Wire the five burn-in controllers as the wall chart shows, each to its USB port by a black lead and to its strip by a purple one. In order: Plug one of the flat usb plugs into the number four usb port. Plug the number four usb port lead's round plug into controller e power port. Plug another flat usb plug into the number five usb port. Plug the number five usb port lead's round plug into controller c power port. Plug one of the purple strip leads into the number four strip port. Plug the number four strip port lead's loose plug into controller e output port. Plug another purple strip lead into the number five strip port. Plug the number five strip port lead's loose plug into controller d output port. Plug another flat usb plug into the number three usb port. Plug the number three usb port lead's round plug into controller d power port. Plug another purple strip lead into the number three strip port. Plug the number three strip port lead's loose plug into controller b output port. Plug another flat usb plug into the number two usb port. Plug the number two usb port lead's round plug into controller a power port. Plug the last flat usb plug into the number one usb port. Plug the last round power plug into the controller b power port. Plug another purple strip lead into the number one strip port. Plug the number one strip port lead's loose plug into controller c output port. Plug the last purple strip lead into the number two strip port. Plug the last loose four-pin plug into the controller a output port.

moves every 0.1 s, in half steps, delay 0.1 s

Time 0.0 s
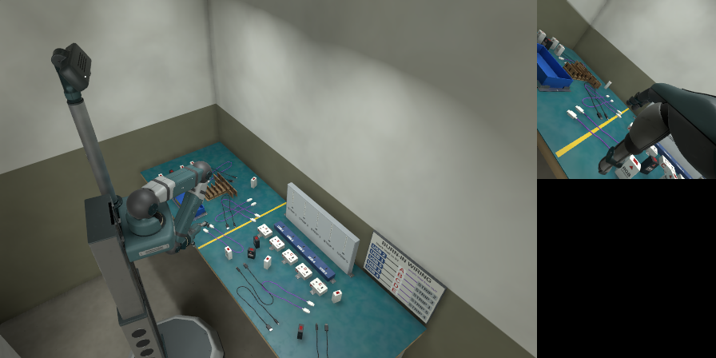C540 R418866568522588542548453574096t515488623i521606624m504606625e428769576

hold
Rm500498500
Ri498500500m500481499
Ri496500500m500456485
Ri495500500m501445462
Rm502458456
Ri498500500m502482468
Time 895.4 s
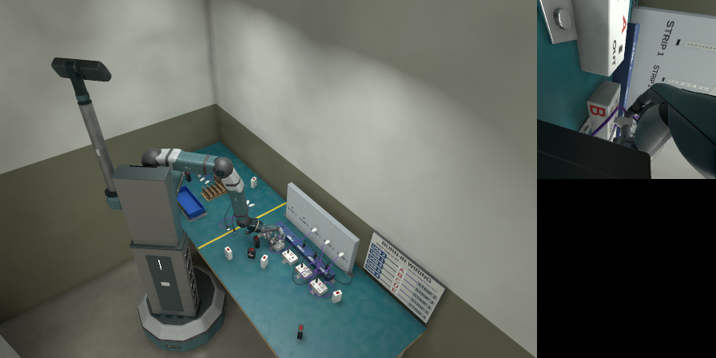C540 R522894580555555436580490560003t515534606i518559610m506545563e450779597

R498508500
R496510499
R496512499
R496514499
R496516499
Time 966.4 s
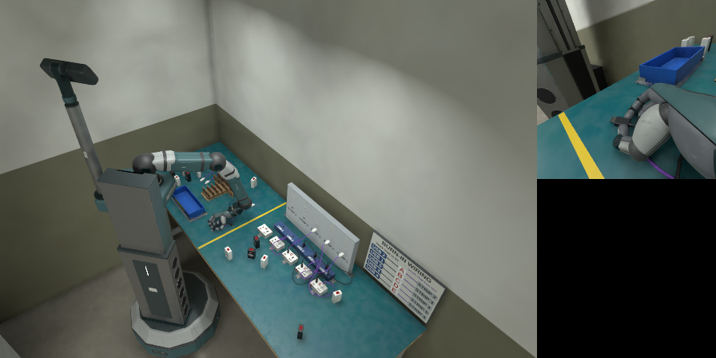C540 R427905613464564432411500547005t518532606i518559608m506545567e438794626

R500500500m500500497
R500496500
Rt499505498m500500497
Rt500503499i501495498
Rt500502499i501496498m500500501
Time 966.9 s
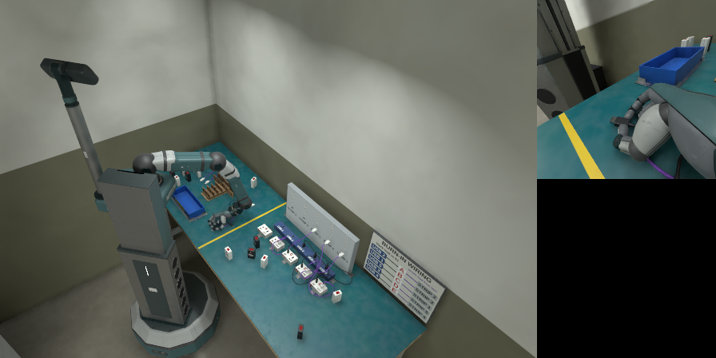C540 R427905613464564432412500547004t518533607i518559608m506545563e438793626

hold
R500498500i501495498m500499503
R500492500t500507497i501491496m500499503
R500486500t500511494i502487493m500500501
R500480500t501513493i503486492m500501499
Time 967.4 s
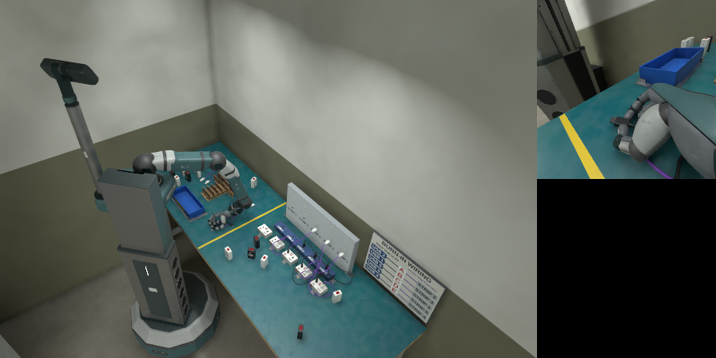C540 R427904613464564432412500547004t518533607i518559609m506544566e438792626

R500476500t501514493m500501498
R500476500i503485492m500500498
R502480500m500500498
R500488500
R500496500
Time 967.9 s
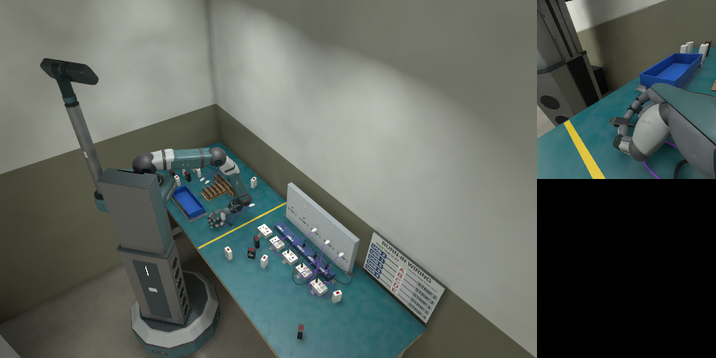C540 R428898613464564432412500547004t518532607i519559609m506545563e439786626

hold
hold
R500492500501500496500
R500480500503500492500
R498460500505500485500
R496446499508500477500
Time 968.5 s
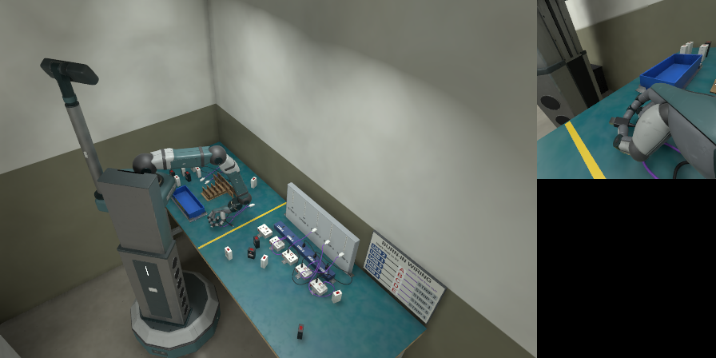C540 R427896613467567433412503547004t518532607i519559609m506545563e439778627

R496430497509500471500t502515492i503484490
R496422497511500467500t502518489i503482487
R498420500509502467500t502521487i504480485
R500424502505506470500t502523485i505478483
R507432505498512473500t503526483i506476481
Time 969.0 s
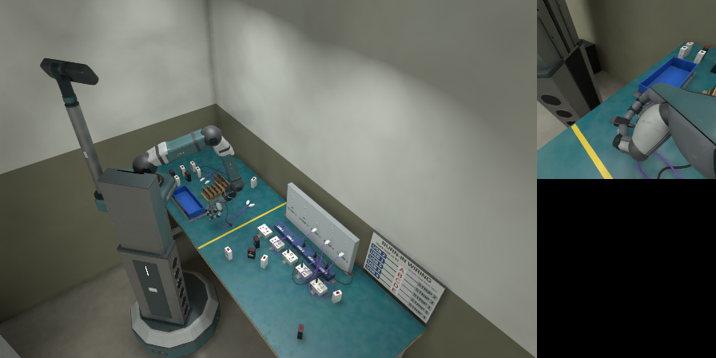C540 R427877613487578439416524548004t519533607i519558609m506545563e432745625

R513442510494516477500t503528481i506474479
R517450517489522480500t503528480
R521454520487526482500
R525456522487528482500
R523458522486530484500t502525483i506477482m500501499
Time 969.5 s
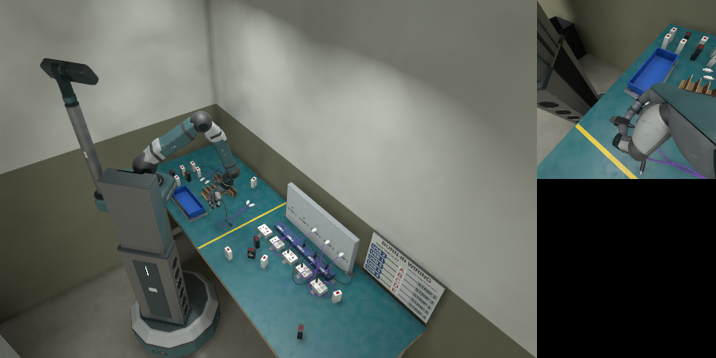C540 R432863617492575434433544559004t519533607i518558609m506545563e424731624

R523458522486530484500t501521486i505480485m500501498
R523458522488530484500t501517489i504483488m500501498
R523458522488532484500t500514492i503486491
R521458522490532484500
R521458522490532484500m500499501
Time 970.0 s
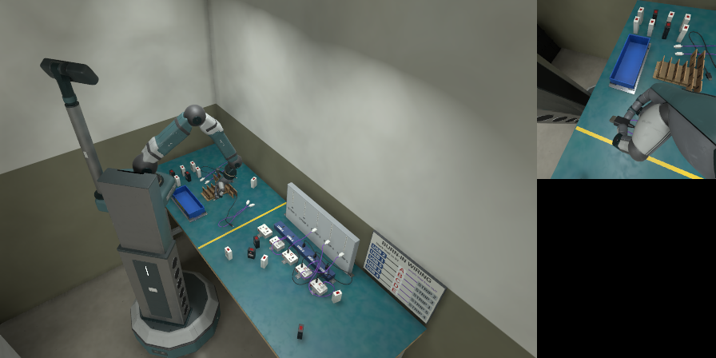C540 R437852623483569430459560569005t519533607i518558609m506546561e417723624

R521456522492532485500
R521456522492532485500
R521458522492532485500
R520458524494534485500
R520458524494534485500
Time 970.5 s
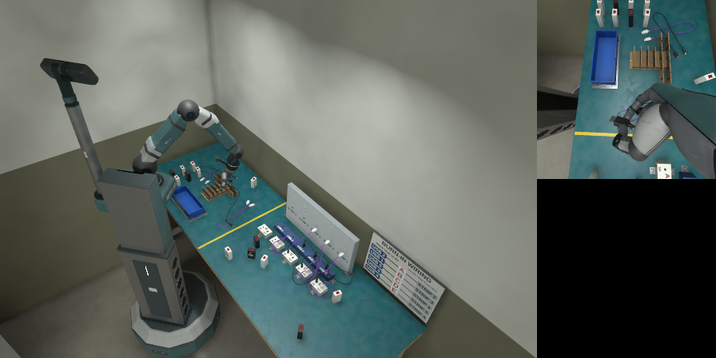C540 R442840629472567431489569572004t519533607i519558609m506545562e411717622

R520458524494534487500
R518458523496532487500
R518456525496532485500
R518456523498534486500
R517456521498534488500
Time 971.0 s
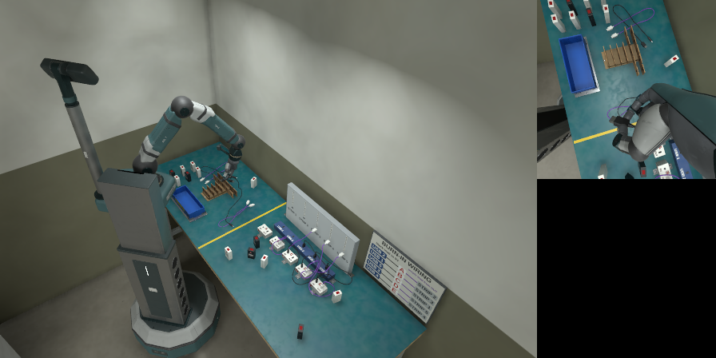C540 R447829636461569439520571568004t519533607i519558609m506545562e405712621

R513456518498534488500
R510458514500534488500
R507456507500536488500
R504456501500536490500
R502458498502534490500
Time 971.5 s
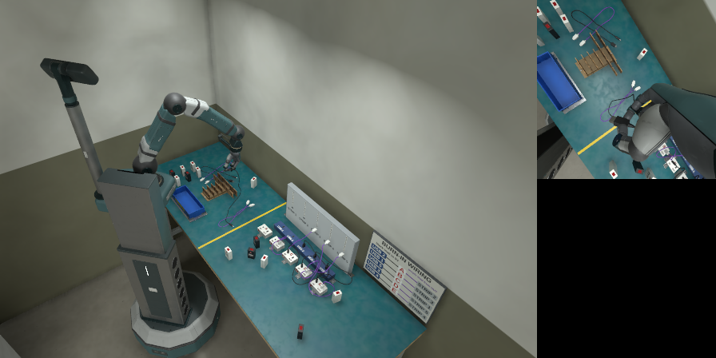C540 R450817640451573453548568556004t519533607i519558609m506545562e398706617

R503458496502534490500
R501456496502536490500
R501456496502536490500
R501456496504534490500
R500456498503534492500
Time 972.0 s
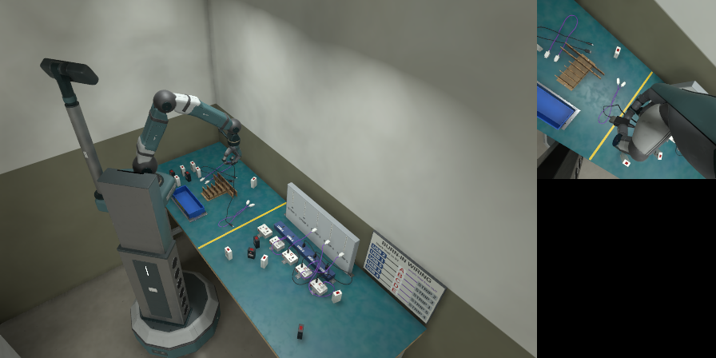C540 R450806640446579471569562538004t519533607i519558609m506545562e388701612

R500456498503536492500
R499458496504536490500
R499456496506534491500
R499456496505534493500
R501456496505536493500
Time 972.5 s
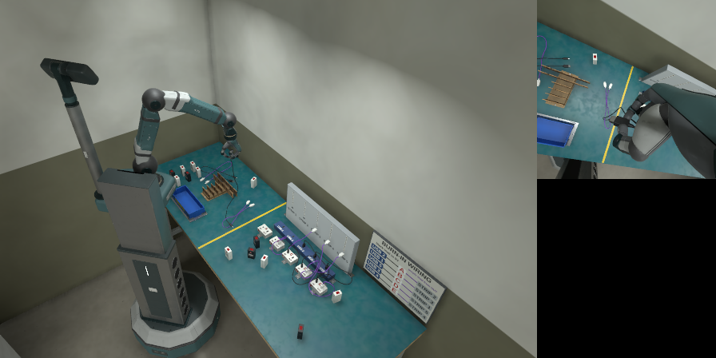C540 R450795640447584491583554516004t519533607i519558609m506545562e378697608

R501456496506536491500
R499456496508534491500
R497456495508534491500
R499458496507534493500
R499458496509534493500
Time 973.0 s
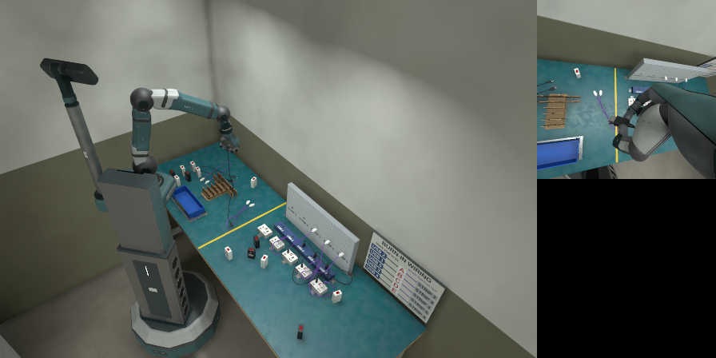C540 R450784639454588513588547491004t519533607i519558609m506545562e368695604

R499456496509534493500
R497454495509534493500
R497454495511534494500
R499454496511532492500
R498454498511530494500
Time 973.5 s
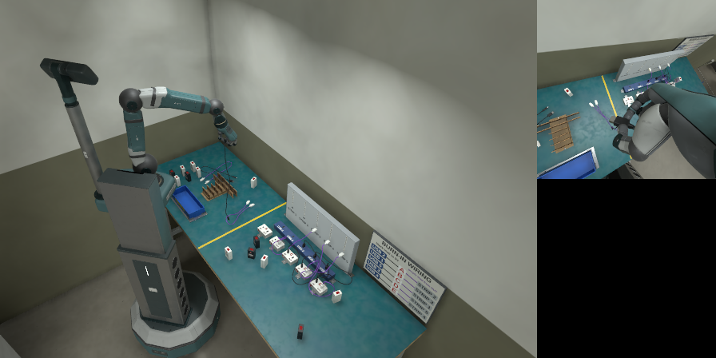C540 R449773639465588532585544470004t519533607i519558609m506545562e359695601

R498450498509524495500
R498442498507518497500
R500436498504510499500
R500432500
R500436502500500500500
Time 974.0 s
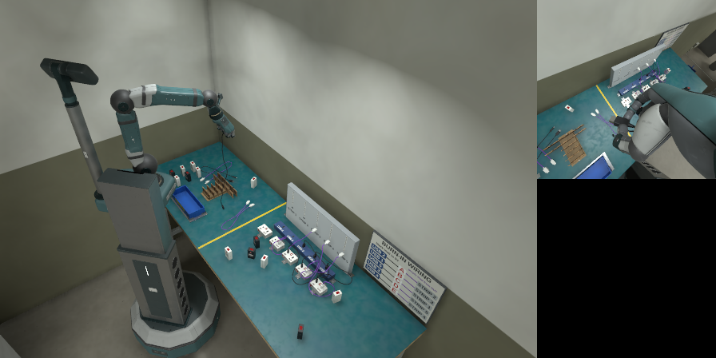C540 R450757639477587544579543457004t519533607i519558609m506545562e352695599

R500446502
R500460502
R500474500
R500488500
hold
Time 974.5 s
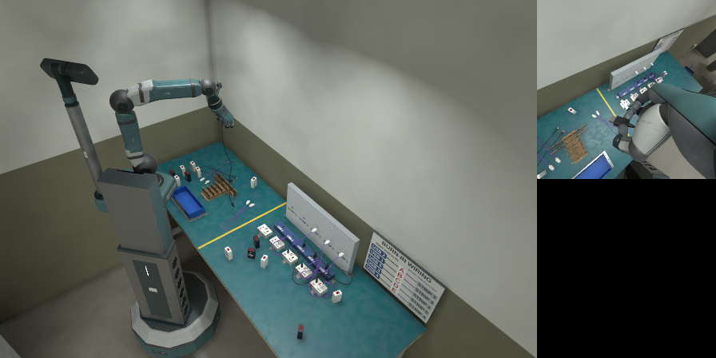C540 R450746639477587544579543457004t519533607i519558609m506545562e352695599

hold
hold
hold
hold
hold
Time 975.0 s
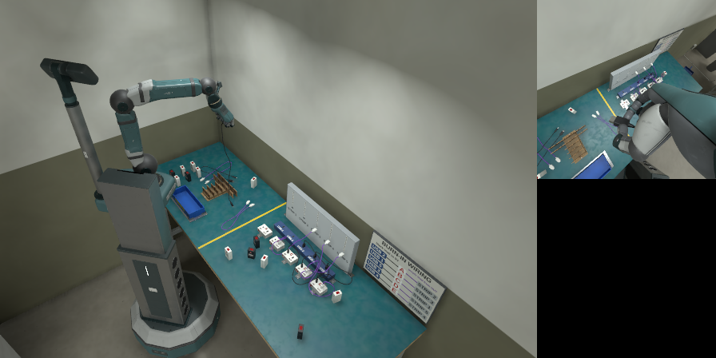C540 R450746639477587544579543457004t519533607i519558609m506545562e352695599

hold
hold
hold
hold
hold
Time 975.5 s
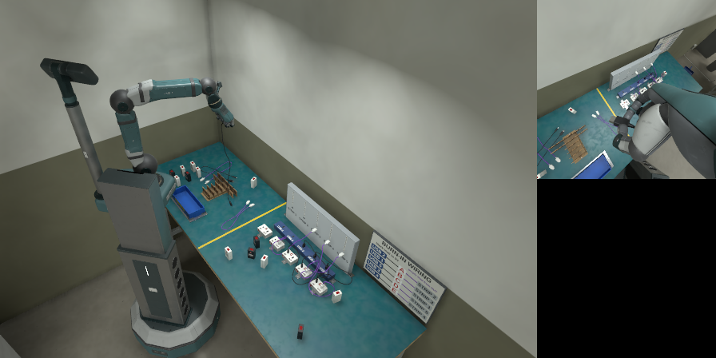C540 R450746639477587544579543457004t519533607i519558609m506545562e352695599

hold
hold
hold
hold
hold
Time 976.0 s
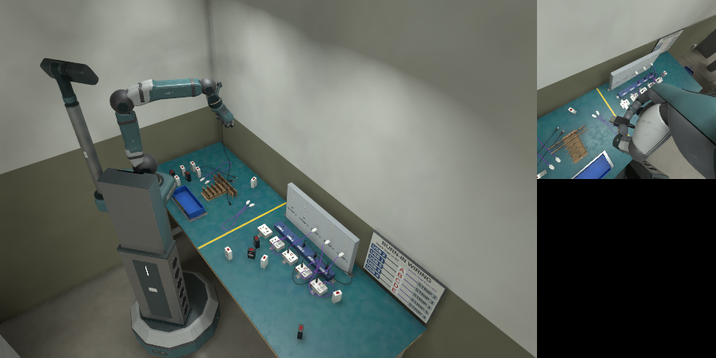C540 R450746639477587544579543457004t519533607i519558609m506545562e352695599

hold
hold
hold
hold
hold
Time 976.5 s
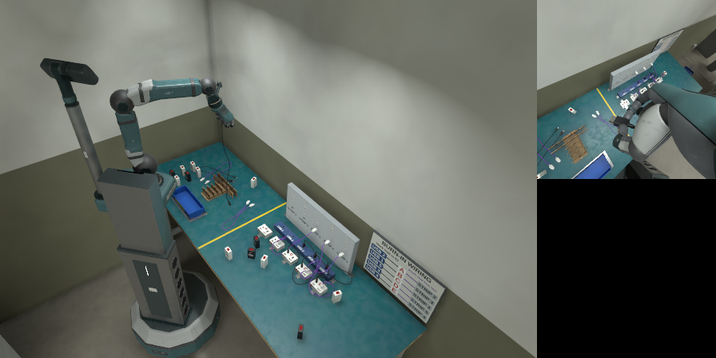C540 R450746639477587544579543457004t519533607i519558609m506545562e352695599

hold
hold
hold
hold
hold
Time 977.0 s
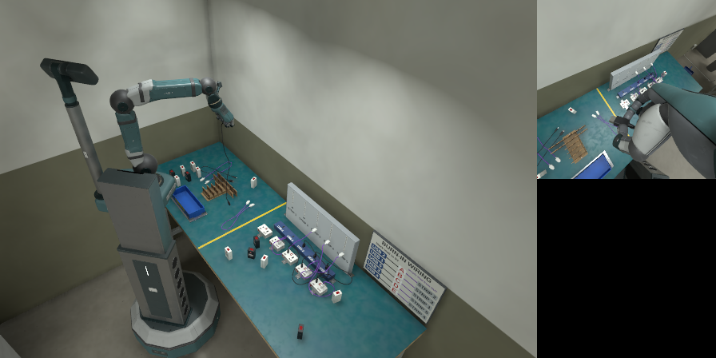C540 R450746639477587544579543457004t519533607i519558609m506545562e352695599

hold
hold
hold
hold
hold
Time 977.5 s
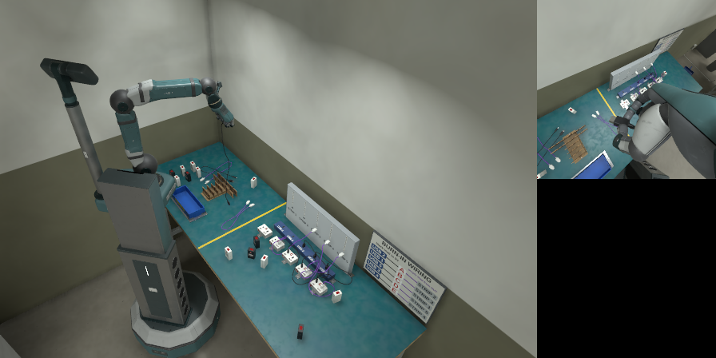C540 R450746639477587544579543457004t519533607i519558609m506545562e352695599

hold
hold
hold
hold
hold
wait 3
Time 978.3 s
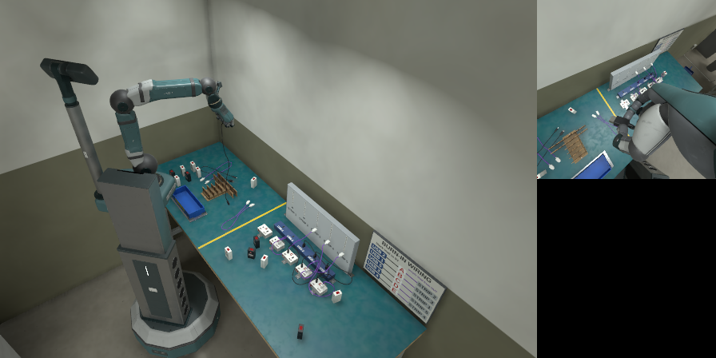C540 R450746639477587544579543457004t519533607i519558609m506545562e352695599

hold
R511500496500502498500
R524498492501506494500
R541498483504508490500
R559500471504510487500
R576500460503514482500
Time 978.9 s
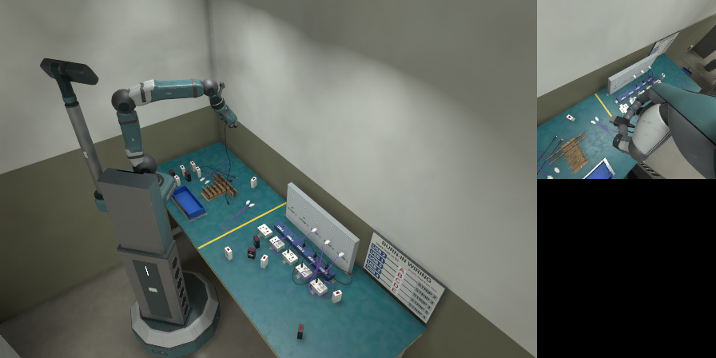C540 R458746636485587547580539453004t519533607i519558609m506545562e355695600

R585498449503516480500t501517490i503483489m500500501
R589498440503518480500t502520488i504481487
R588500435502518478500t502522486i504479485
R584500431502516478500t502525483i505477482
R579498426502516478500t502527481i506475480
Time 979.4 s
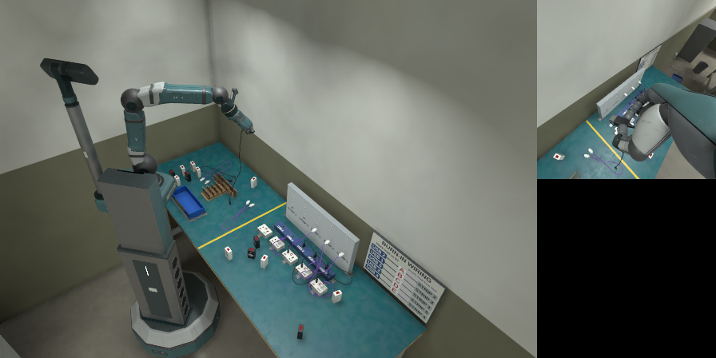C540 R481745622507587550578526443004t519533607i518558609m506545563e364695601

R576498419499518480500t502528480i506474479
R573500417499518480500
R569500414499516480500
R566500410497516479500
R562500407497516479500
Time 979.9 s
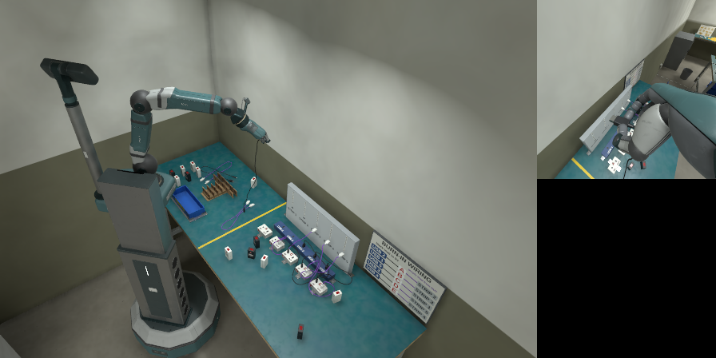C540 R500745601529584547572513432004t519533607i518558609m506545563e374696600

R560500407497516481500
R554498404497516481500
R551498401497516481500
R545500400495516481500
R541500399495516483500
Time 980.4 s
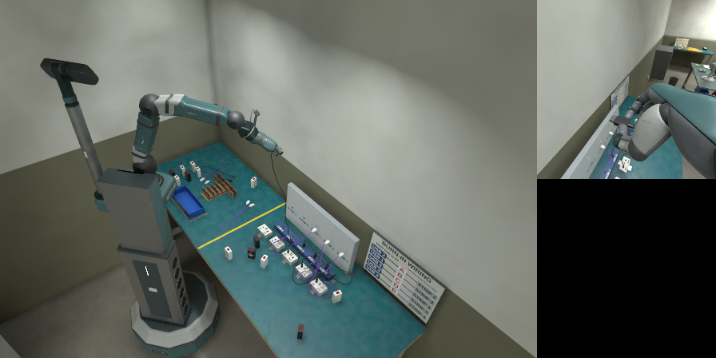C540 R514745580546579540564502423004t519533607i518558609m506545563e382698596

R535500409494514485500
R528500419496512487500
R518500440496508489500
R510500461497506493500
R504498478t502526481i506475480
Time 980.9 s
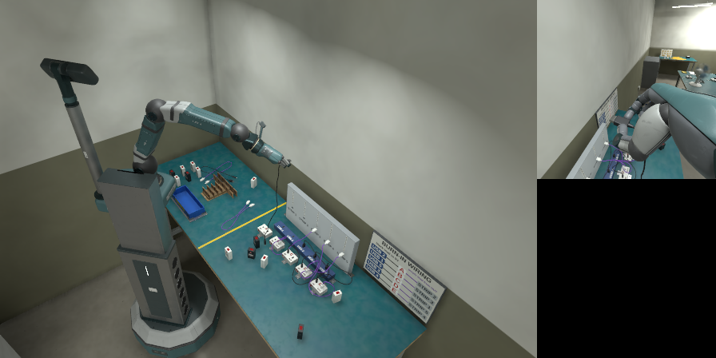C540 R522745560558575532556492417004t519533607i518558609m506545563e389701591

Rt501523484i505478483m500501499
Rt500519488i504481487m500501498
Rt500515490i503485490
Rt500514491i503486491
Rt500514492m500499501
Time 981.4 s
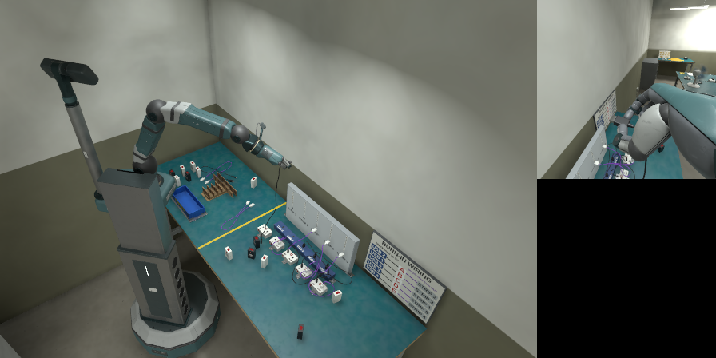C540 R522745559558575531555492417005t519533607i519559609m506546561e390701591

hold
B501500498
B503500490
B506500477
R500500500 B511500462
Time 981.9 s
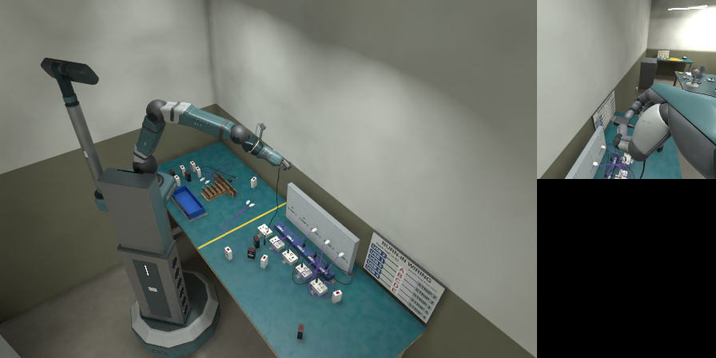C540 R522745555559575530553492415004t519533607i518558609m506545562e390701591

B515499449
R500500500 B518499439
B519499431
B521499426
B522498422
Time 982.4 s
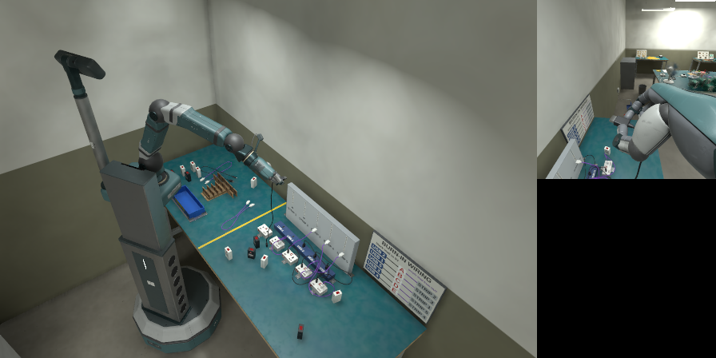C540 R513745527564575515532492406004t519533607i518558609m506545562e393701592

R500500500 B523498422
B522498426
B520499433
B517499440
B514499450
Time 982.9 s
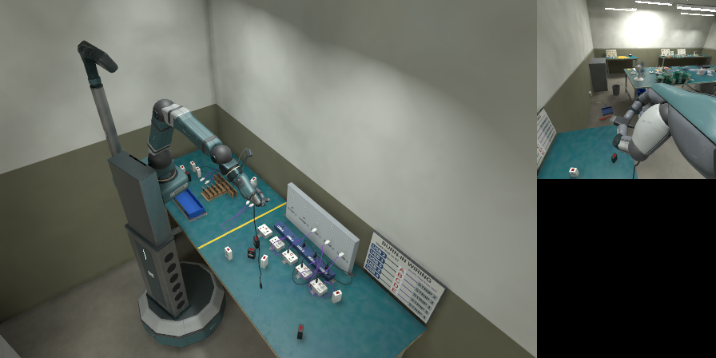C540 R496745498566575498507492401004t519533607i518558609m506545562e397701592

R500500500 B511499462
B507500476
R500500500
R500498500
hold
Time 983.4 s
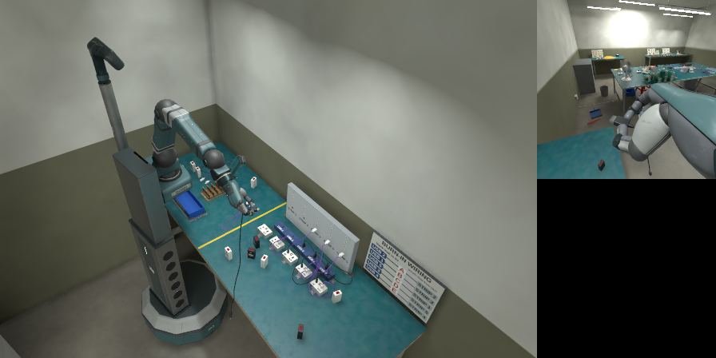C540 R490745491566575493499492400004t519533607i518558609m506545562e398701592

R500500502
hold
hold
hold
hold
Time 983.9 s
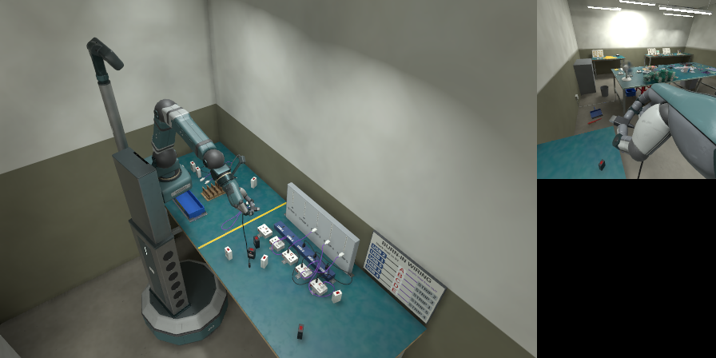C540 R490745491566575493499492400004t519533607i518558609m506545562e398701592

hold
hold
hold
hold
hold
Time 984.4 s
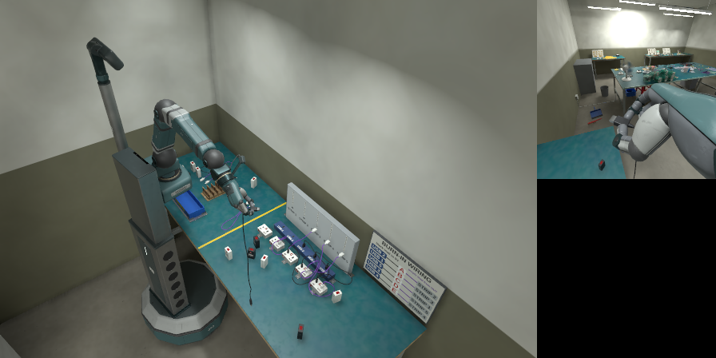C540 R490745491566575493499492400004t519533607i518558609m506545562e398701592

hold
hold
hold
hold
hold
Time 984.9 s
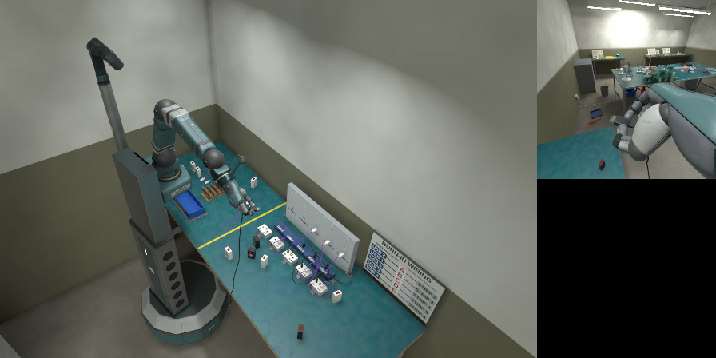C540 R490745491566575493499492400004t519533607i518558609m506545562e398701592

R512502500500498500500
R527506498
R549510498500494500500
R569514497500492500500
R583518500500490500500t499515491i503485490
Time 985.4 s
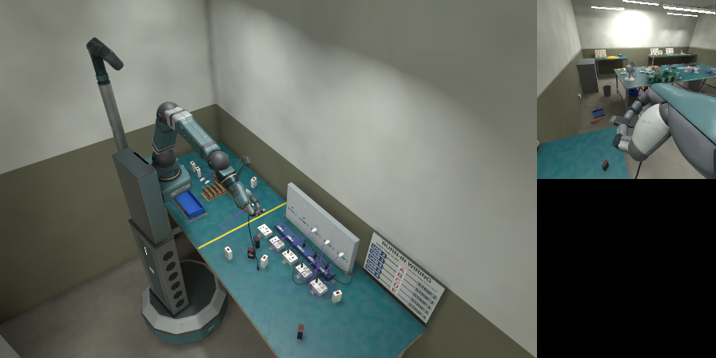C540 R499746491566575496503492400004t519533607i518558609m506545562e403704588

R585520502500490498500t500518489i504482488
R570522504498492498500t500521487i504480486
R552524505498494498500t501523484i504478483
R528526503t501523485
R512526502t501519488i504481487m500501499
